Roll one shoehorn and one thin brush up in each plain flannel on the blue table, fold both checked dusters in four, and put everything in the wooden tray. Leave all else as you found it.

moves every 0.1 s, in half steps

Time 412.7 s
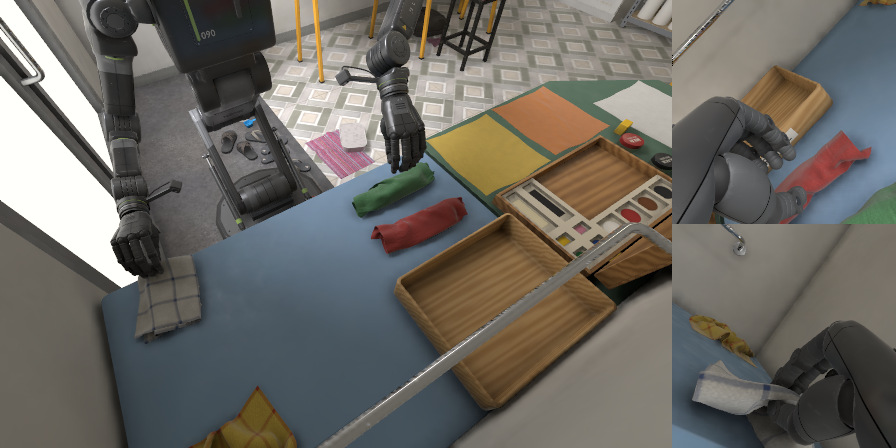C555 R400654332534562429527421444000t515539623i521554625m504554625r487549622l473551609e339649447 L529627381506596473481527594025t515473624i521433625m504434625r488433622l473431609e545564489

R502500505
R503504510
R501508515
R500508517502500501500
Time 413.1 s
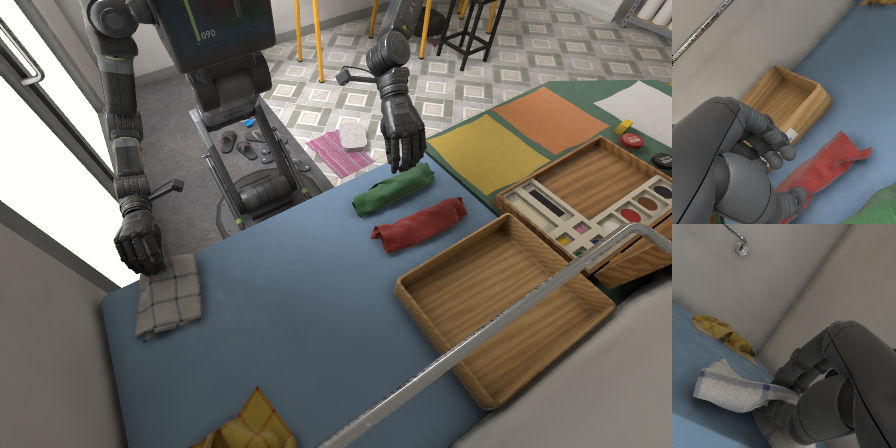C555 R400655334534562429527421444000t515539623i521554625m504554625r487549622l473551609e340649449 L529627381506596473481527594025t515473624i521433625m504434625r488433622l473431609e545564489

R500508517
R500510517502500501500
R499512516502500501500
R497512516502500501500
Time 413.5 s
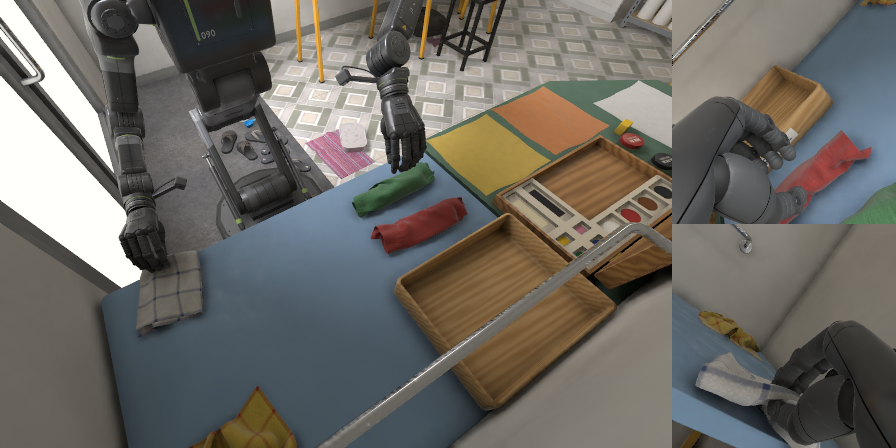C555 R400658337533563430527423443000t515539623i521554625m504554625r487549622l473551609e340650452 L529627382506596473481527594025t515473624i521433625m504434625r488433622l473431609e545564489

R497510514502500501500
R497510514
R497508509502500501500
R497506508
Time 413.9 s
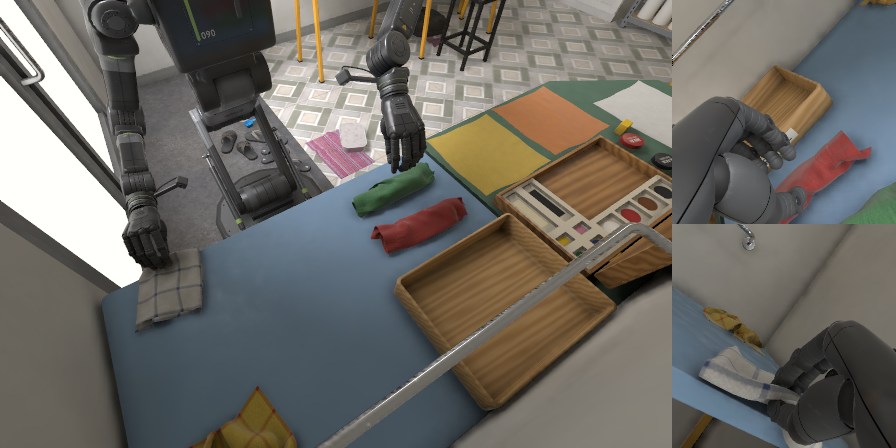C555 R400660340533564431528423442000t515539623i521554625m504554625r487549622l473551609e339650455 L529627382506596473481527594025t515473624i521433625m504434625r488433622l473431609e545564489

hold
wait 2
R500500500t502509497i500494498m500499499r500501500l499501500
R501502498t501501499i500502499m500505500r500508500l499505500
R501502498t500491501i500510500m500511501r500513500l498514501
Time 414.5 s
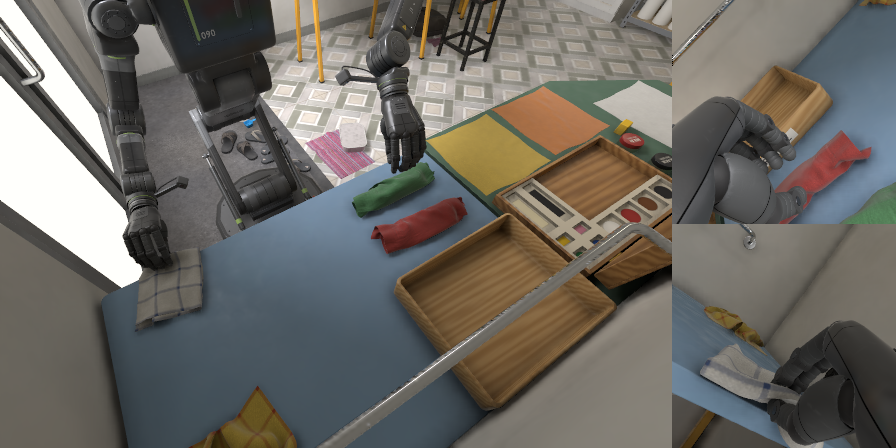C555 R400661340533564431528423442002t515539623i521555625m504556625r487553622l472553609e339650455 L529627382506596473481527594025t515473624i521433625m504434625r488433622l473431609e545564489

R501502498t500487501i500513500m500513501r500517501l499515500
R501502498t500485502i500512501r500511500l500511500
Rt500484502i500506500r500507499l501506499
R500506500t500483503r500502499l501505499
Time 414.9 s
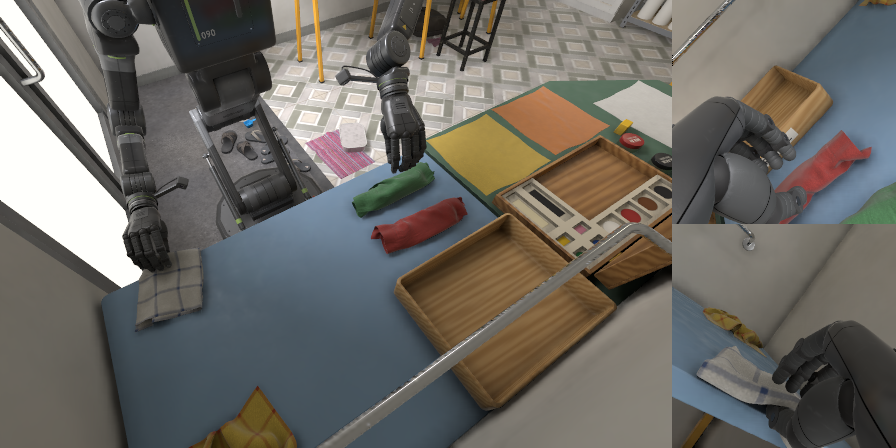C555 R400660340533564430527423443018t515535622i521567625m504568626r487567622l472567609e340650455 L529627382506596473481528594025t515473624i521433625m504434625r488433622l473431609e545564489

Rt500482503
Rt500481503l500502500
Rt500480503
Rt501479503
R497510503t501472502i500505500m500505500r500506500l500505500
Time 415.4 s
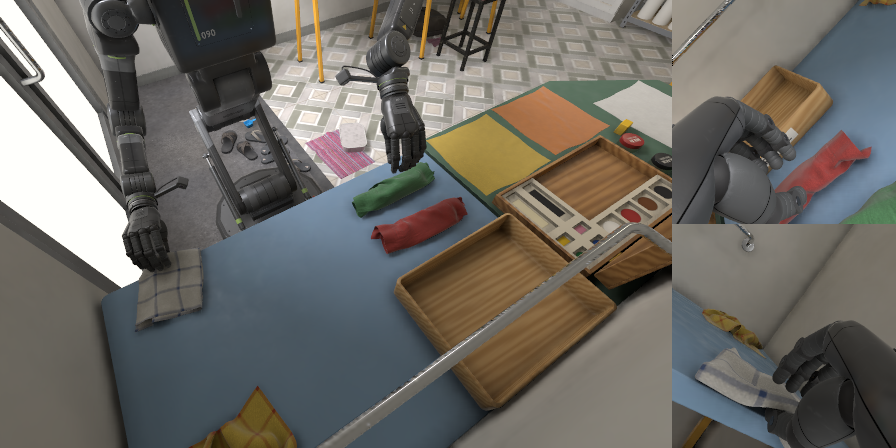C555 R400660339533563430527423443020t515533623i521567625m504568626r487568622l472570609e340650455 L529627382506596473481528594025t515473624i521433625m504434625r488433622l473431609e545564489

R496512505t501463500i500511500m500511499r500511500l500510500
R490514516t501460499i500511500r500511500l500510500
R483516530t501459499m500507500l500507500
R481498536t499501500
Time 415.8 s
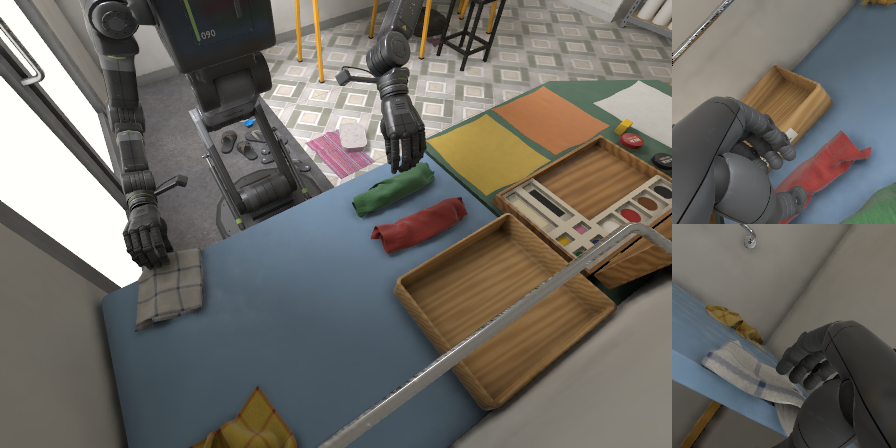C555 R398662343533564431528424442071t516493622i521579625m504579625r487579622l472581609e338649458 L529627381506596473481527594025t515473624i521433625m504434625r488433622l473431609e545564489

R485496537t499517502
R490490528500500500500t499520502l500501500
R496482518502500501500t500512500
R501470511506500502500t500505500
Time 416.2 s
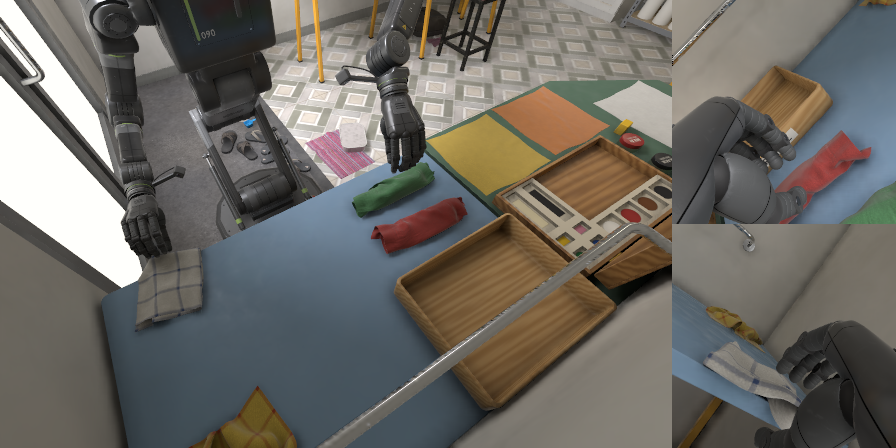C555 R396659349533565432528424441051t515513624i521579625m504579625r487580622l472582609e336647464 L529627382506596473481528594025t515473624i521433625m504434625r488433622l473431609e545564489

R503460510507500504500
R506454508507500504500
R508456507508500503500
R509460505508500503500
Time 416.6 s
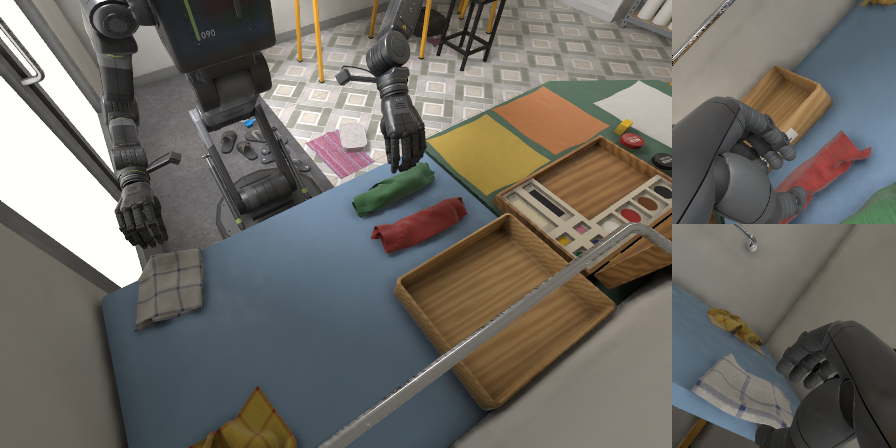C555 R397651351531570435530428437050t515514625i521579625m504579625r487580622l472582609e334646462 L529627382506596473481528594025t515473624i521433625m504434625r488433622l473431609e545564489

R511466504508500503500
R514466503508500503500
R518468502508500503500
R521468501507500504500
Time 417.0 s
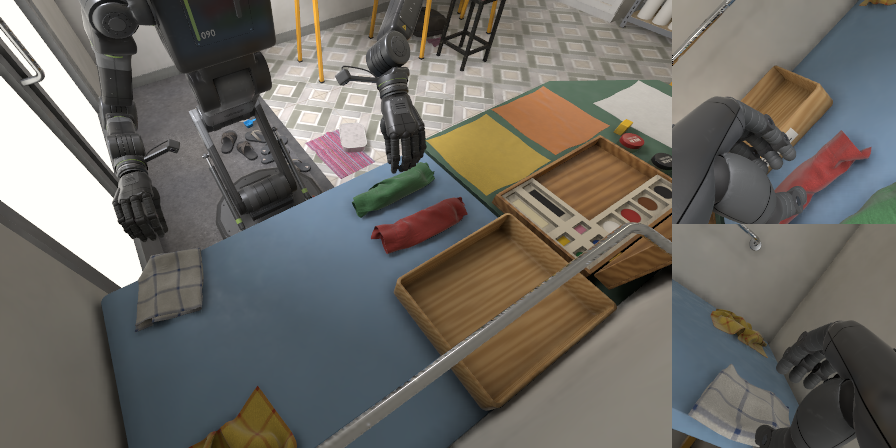C555 R400644351529574439531432433050t515514625i521579625m504579625r487580622l472582609e334647458 L529627382506596473481527594025t515473624i521433625m504434625r488433622l473431609e545564489

R523470500507500504500
R526470498507500504500e509504461
R528470497508500503500e511506455
R528472497508500503500e518508453
